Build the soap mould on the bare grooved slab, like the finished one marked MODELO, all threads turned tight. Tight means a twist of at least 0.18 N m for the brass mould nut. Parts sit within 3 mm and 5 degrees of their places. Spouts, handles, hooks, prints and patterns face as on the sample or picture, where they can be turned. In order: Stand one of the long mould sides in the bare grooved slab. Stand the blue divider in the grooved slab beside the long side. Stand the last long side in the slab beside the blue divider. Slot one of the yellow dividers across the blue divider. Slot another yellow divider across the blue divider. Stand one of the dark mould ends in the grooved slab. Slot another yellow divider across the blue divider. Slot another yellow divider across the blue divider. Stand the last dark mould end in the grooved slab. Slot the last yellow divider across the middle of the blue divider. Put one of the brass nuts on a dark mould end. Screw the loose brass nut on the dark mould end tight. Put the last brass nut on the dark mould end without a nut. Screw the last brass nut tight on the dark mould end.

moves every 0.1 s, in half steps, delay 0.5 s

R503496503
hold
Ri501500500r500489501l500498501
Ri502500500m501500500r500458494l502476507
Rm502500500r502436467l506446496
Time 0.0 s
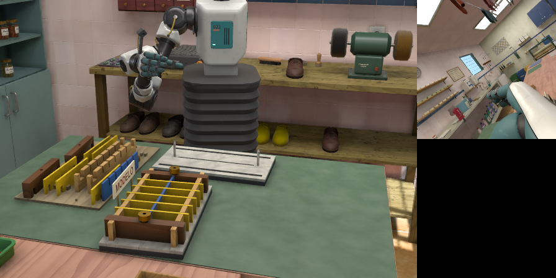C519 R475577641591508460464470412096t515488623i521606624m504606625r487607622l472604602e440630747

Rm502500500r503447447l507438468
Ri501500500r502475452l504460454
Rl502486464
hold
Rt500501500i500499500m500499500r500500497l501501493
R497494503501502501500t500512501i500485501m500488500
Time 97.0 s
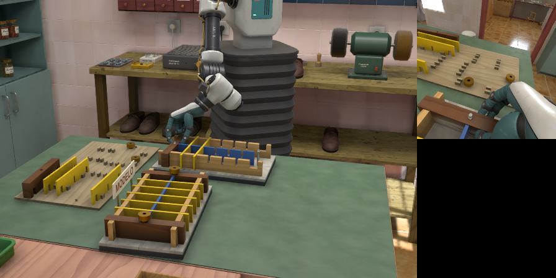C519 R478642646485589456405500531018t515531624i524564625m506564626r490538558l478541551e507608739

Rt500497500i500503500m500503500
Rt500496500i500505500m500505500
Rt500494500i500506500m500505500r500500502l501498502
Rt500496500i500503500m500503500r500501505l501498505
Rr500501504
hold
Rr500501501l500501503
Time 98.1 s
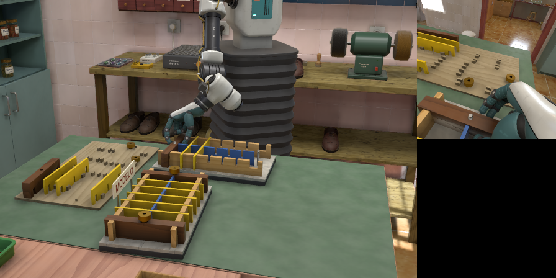C519 R478642646485589456405500531031t515524624i524570626m506570626r490538562l479539555e507608739

R501478501i500494500
R500458503i500494500m500494500
R482444501500502500500t500504500i500494500m500495500
R459438501500504500500t500504500m500499499
R428448498501508499500t501500500i500499500m500498500
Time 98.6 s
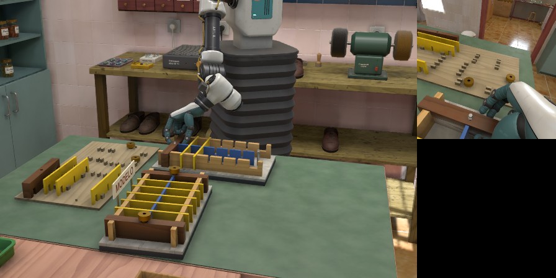C519 R478642646485589456405500531031t515524624i524570626m506570626r490539564l479539559e507608739

R404464497501512499500t501509498i499495499m500494498r500500499l500500499
R390478496503512500500t500502500i499500500m500498500r499500500l501500500
R394486498503512500500t500507498i499496498m500498498r500500499l500500499
R418494499501510499500t500498501i500502500m500502501r500500501l500500501
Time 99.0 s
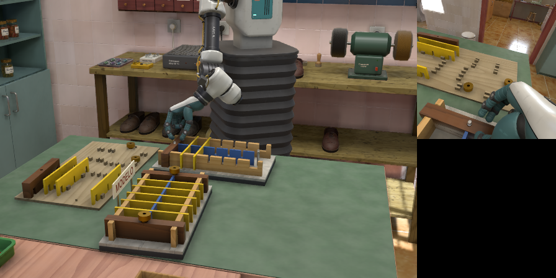C519 R476635646485589456405500531019t515529624i524563626m506563626r491540566l479539560e505608738

R443498500t500498501
R473500501500502500500
hold
hold
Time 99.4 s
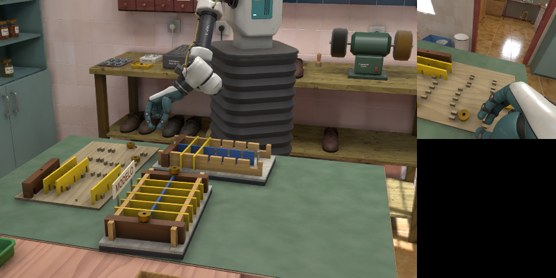C519 R458628645483589458407500538009t515535623i523559625m506559625r490540565l479539559e491603734

hold
hold
B504495504
B513485511
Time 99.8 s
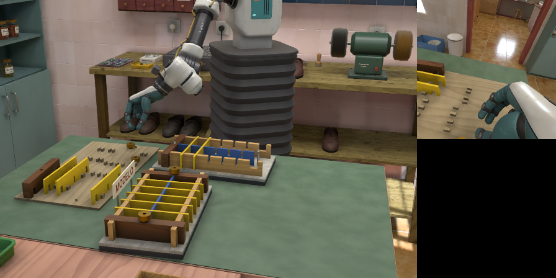C519 R444628645482590460409501542012t515533624i523560625m506561626r490540566l479539560e483600733

B523473519
B531463526
B536457531
B538455533
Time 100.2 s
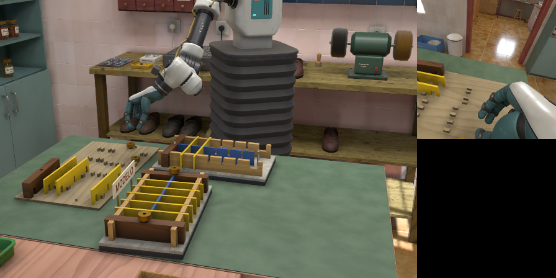C519 R444628645482590460409500542013t515533625i523561625m506561626r490540566l479539560e483600733

B537456532
B532462528
B525470522
B517481514
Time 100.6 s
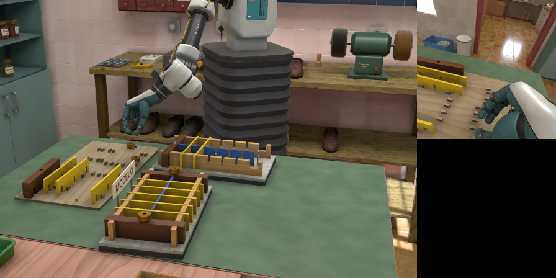C519 R445628626484590459407500536013t515533625i523561625m506561626r490540566l479539560e479600718

B507492506
hold
hold
hold
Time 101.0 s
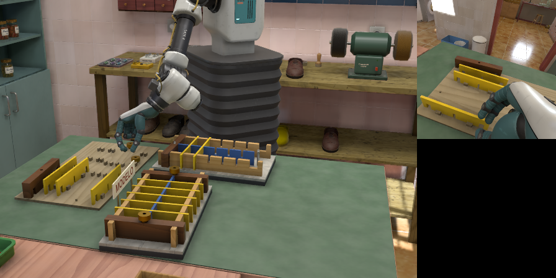C519 R446629596488590458404500528013t515533625i523561625m506561626r490540566l479539560e472600692

hold
hold
hold
hold
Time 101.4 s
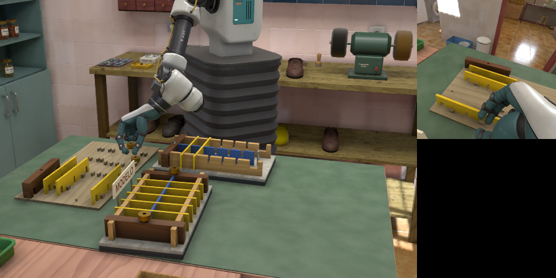C519 R448628592489590457403500526013t515533625i523561625m506561626r490540566l479539560e471600685

hold
hold
hold
R477506497
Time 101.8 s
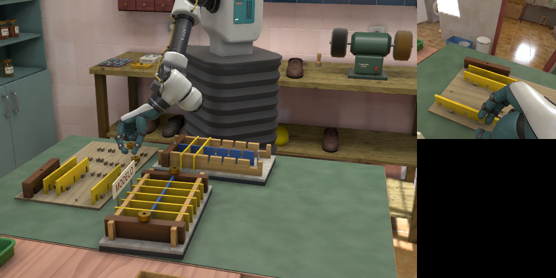C519 R447628592489590458403500526013t515533625i523561625m506561626r490540566l479539560e471600685

R455516491
R448522490
R456520493
R466518494
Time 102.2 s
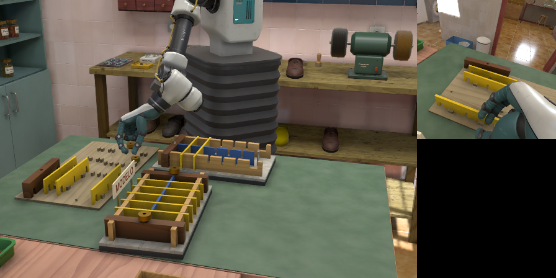C519 R447628592489590457403500526013t515533625i523561625m506561626r490540566l479539560e471600685

R475518497
R484518498
R492520500
R496524501
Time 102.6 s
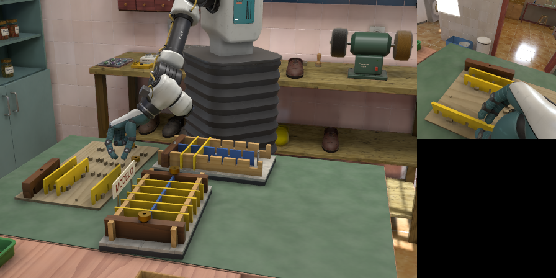C519 R439632590489590458404500526013t515533625i523561625m506561626r490540566l479539560e467598684

R500526503
R503524503
R501520501
R501514501
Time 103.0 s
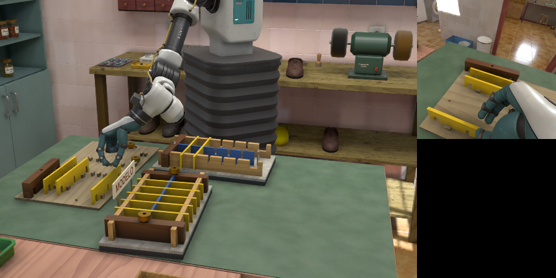C519 R434637589489590457403500526013t515533625i523561625m506561626r490540566l479539560e465597684

R501512504
hold
hold
R501496501
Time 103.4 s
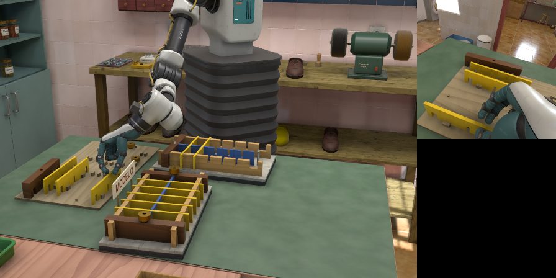C519 R433643589489590457403500526013t515533625i523561625m506561626r490540566l479539560e467598684

hold
hold
Rt500506500i500496500m500494500
hold
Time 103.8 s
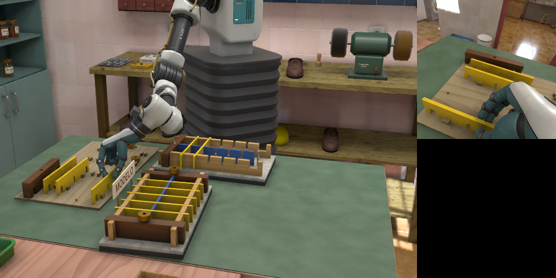C519 R433645589489590457403500526013t515533625i523561625m506561626r490540566l479539560e468598684

Rt500506499i500496500m500494499
Rt500506499i500495500m500494499
Rt500501499m500499499
Ri500498500m500499499
Rt501511496i499497498m499495497r500500499l500500499
Rt502521492i498493496m499490495r500500497l501500497
Rt503527489i498489495m499487494
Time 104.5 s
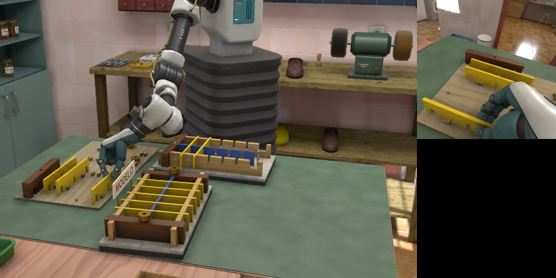C519 R433645589489590457403500526004t515537625i523557625m506556626r490540566l479539560e468598684

Rt503525489r500500497
Rr500500497l501500497
hold
Rr500500497
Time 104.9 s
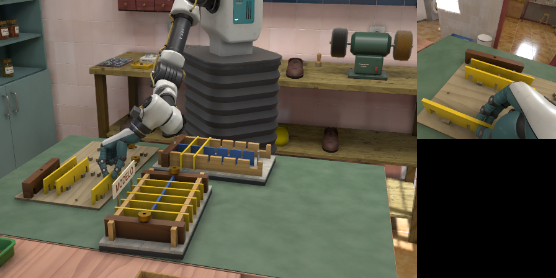C519 R433645589489590457403500526003t515537624i524555626m506555625r490540566l479539560e468598684

Rr500498497l500500498
hold
hold
hold
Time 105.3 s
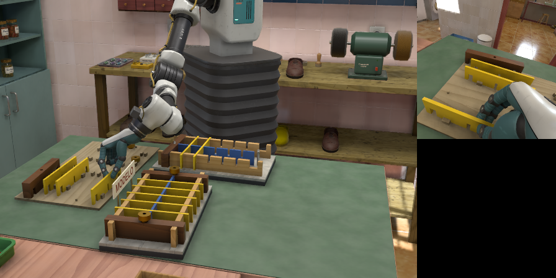C519 R433645589489590457403500526000t515540624i524555625m507555625r490540562l479539557e468598684

Rm498487493
hold
hold
hold
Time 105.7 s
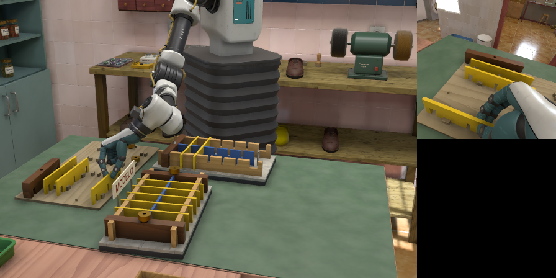C519 R433645589489590457404500526000t516540624i524555625m507555625r491538559l479539554e468598684

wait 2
R500476503
R501452504
R504422501500498500500
R510402501500494500500
R524390499500486500500
R538392499500478500500
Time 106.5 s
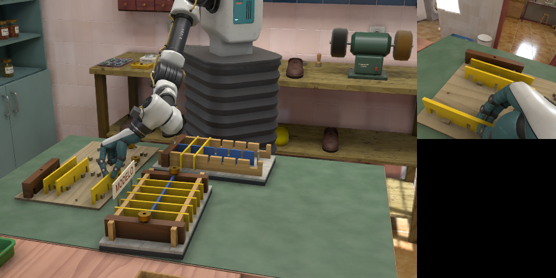C519 R433645589489590458404500526000t515540624i524555625m507555625r491538559l479539553e468598684

R552404496500470500500
R562418495500464500500
R566436496500460500500
R566454499500460500500
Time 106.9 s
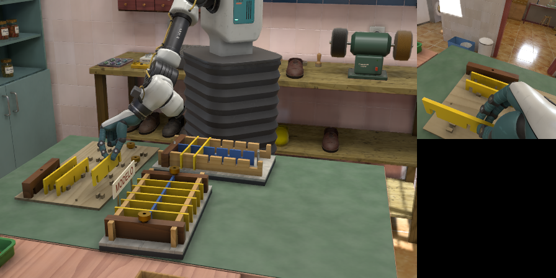C519 R435629589490590457403500523000t515540624i524555625m507555625r491538559l479539553e464597684

R565472500500460500500
R564482502500460500500
R561488505500460500500
R561490507499460499500
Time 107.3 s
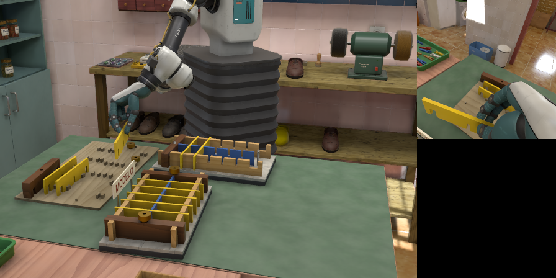C519 R446610587500590456400500501000t515540624i524555625m507555625r491538559l479539553e461595684

R559490509499460499500
R558490510500460500500
R556490512500460500500
R555490513500460500500
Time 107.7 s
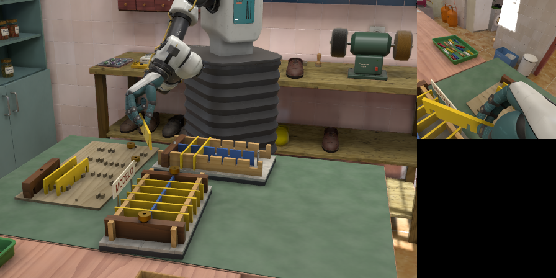C519 R460605587512590458404500472000t515540624i524555625m507555625r491538559l479539553e462597685

R551490514499460499500
R549490516499460499500
R548492517500460500500
R547490519500460500500
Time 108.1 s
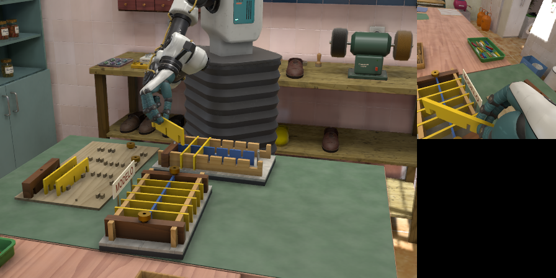C519 R473604588524590463416500446000t515540624i524555625m507555625r491538559l479539553e462599688

R545490520500460500500
R542490520500460500500
R539492520500460500500
R539490520499460499500
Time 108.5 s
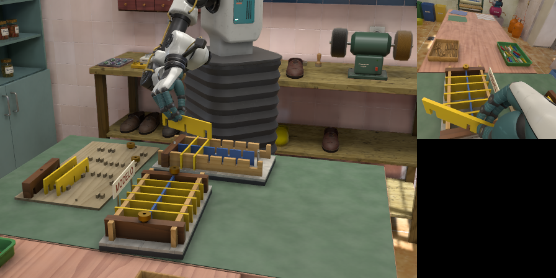C519 R484603591533590471435500424000t515540624i524555625m507555625r491538559l479539553e460600691

R535492521499460499500
R535492521500460500500
R532492521500460500500
R532490521501460499500
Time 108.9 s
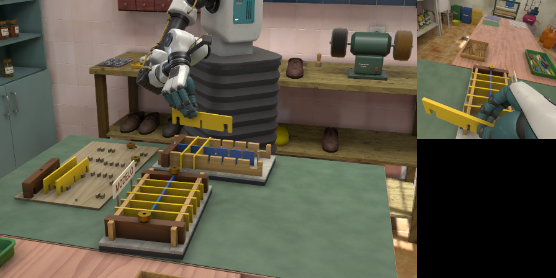C519 R493602595540590482460500408000t515540624i524555625m507555625r491538559l479539553e456599692

R527492521501462499500
R527490521500460500500
R525492523500460500500
R524492521500460500500
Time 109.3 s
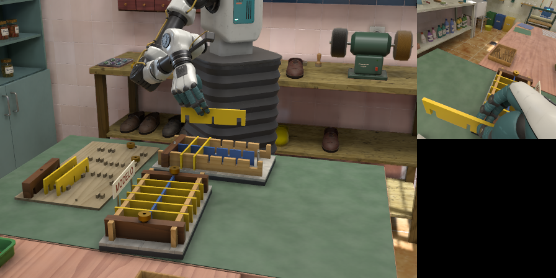C519 R500601600543590494488500401000t515540624i524555625m507555625r491538559l479539553e451596692

R521492521500460500500
R521492521500460500500
R520494523500460500500
R518496521499460499500
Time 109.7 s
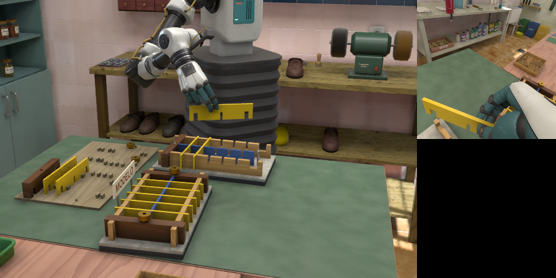C519 R506600605543590507517500401000t515540624i524555625m507555625r491538559l479539553e447592690

R517500520500460500500
R517504520500460500500
R517510520500460500500
R514516520500460500500
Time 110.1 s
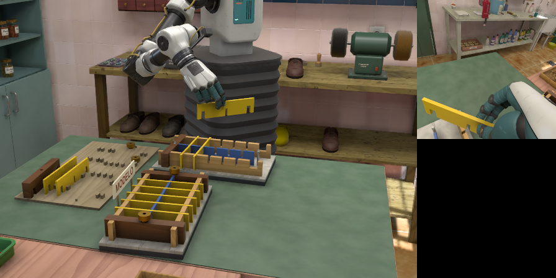C519 R510599609539590519544500410000t515540624i524555625m507555625r491538559l479539553e446589687

R514522520500462500500
R513532521500460500500
R513542521500460500500
R511554520500462500500
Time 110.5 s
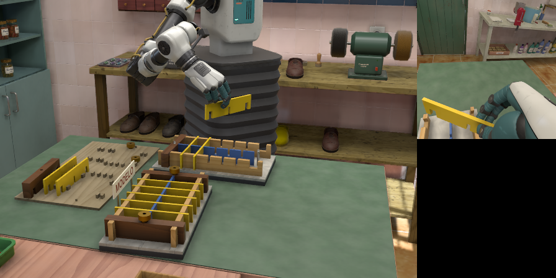C519 R513600614532590530568500427000t515540624i524555625m507555625r491538559l479539553e450589684

R510574516500466500500
R507586513500472500500
R504572510500484500500
R503550506499494501500
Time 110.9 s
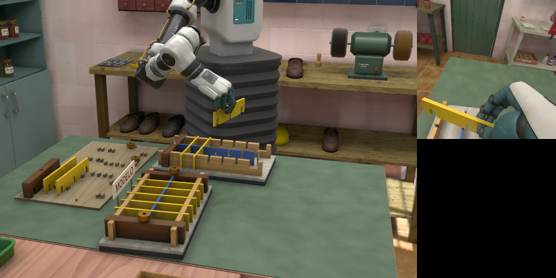C519 R515606618522590538586500450000t515540624i524555625m507555625r491538559l479539553e457591681

R500522503
R501506504
hold
R500496503500500500500
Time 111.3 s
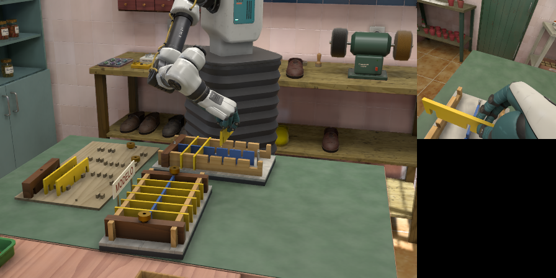C519 R517622621514590542596499470000t515540624i524555625m507555625r491538559l479539553e467595681

hold
R501496501
R500498503499500493500
R499502504496502487500
